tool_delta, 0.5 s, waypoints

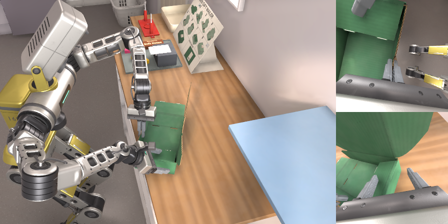R -7 940 694, 69 65 32, 34 9 -94, 81. L -94 960 847, -3 93 -36, -99 3 15, 3. Base. Camera 1817, 1 70 71, 100 -2 0

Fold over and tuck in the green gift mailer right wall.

R489496507475478519489 L504497501502500495497 B500500500
